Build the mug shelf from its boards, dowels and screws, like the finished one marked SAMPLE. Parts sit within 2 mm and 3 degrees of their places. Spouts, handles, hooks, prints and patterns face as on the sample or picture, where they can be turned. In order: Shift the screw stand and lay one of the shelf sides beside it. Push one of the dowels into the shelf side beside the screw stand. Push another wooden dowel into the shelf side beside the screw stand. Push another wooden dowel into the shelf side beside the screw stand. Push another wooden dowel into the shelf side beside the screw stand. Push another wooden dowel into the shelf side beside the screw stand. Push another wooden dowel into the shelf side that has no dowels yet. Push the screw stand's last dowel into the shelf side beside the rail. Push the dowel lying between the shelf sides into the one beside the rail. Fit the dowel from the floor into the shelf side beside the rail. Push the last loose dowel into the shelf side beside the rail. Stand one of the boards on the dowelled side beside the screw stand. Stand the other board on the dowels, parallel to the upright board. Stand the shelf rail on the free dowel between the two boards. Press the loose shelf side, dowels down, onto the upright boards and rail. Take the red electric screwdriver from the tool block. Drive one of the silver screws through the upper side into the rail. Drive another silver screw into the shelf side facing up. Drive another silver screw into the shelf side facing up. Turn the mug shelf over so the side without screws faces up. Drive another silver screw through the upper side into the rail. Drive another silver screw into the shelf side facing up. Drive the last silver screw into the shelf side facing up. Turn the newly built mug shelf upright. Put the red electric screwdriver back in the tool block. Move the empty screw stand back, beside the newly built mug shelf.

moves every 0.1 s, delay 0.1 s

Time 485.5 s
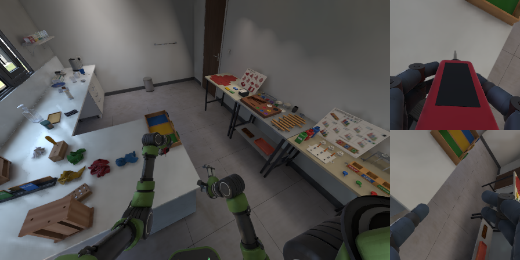C543 R514660338470554579534429562067t500457646i512541646m488541647e564653230 L452668388484596524572494569035t500527644i512474646m488475646e450644281 E494543

B491573502
B491574502
B491575502
B491576503
B491576503
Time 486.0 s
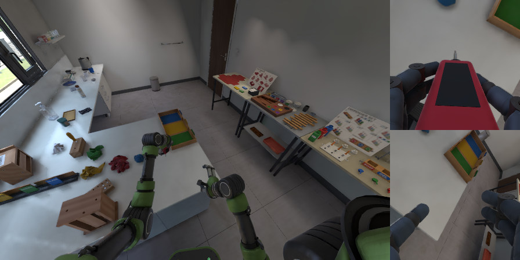C543 R514660338470554579534429562067t500457646i512541646m488541647e565653231 L452668388485596524572494569035t500527644i512474646m488475646e451644281 E494543

B491576503
B491576502
B490576502
B491574502
B491573502
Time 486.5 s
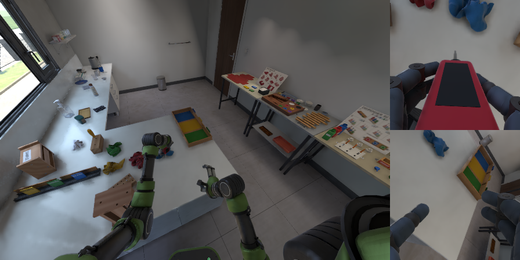C543 R514660338470554579534429562067t500457646i512541646m488541647e565653230 L452669388485596524572494569035t500527644i512474646m488475646e451644281 E494543

B492572502
B491571502
Lt500466486i500531486m500531486 B492568503
B492566502
B492563502
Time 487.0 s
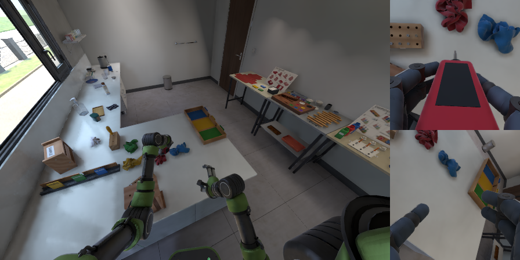C543 R514660338470554579534429562067t500457646i512541646m488541647e565653230 L453669388485596524572494569035t500527644i512474646m488475646e451644281 E494543

B492561502
B493558502
B494555502
B494551501
B494547502
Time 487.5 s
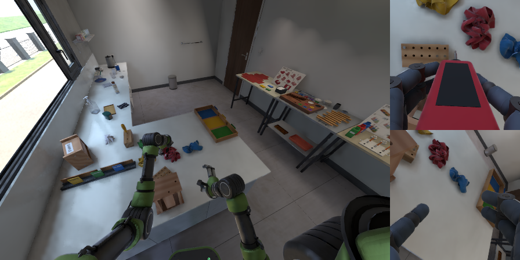C543 R514660338470554579534429562067t500457646i512541646m488541647e565653231 L453669388485596524572494569035t500527644i512474646m488475646e450644281 E494543

B495543501
B496539501
B496535501
B496530501
B497526501
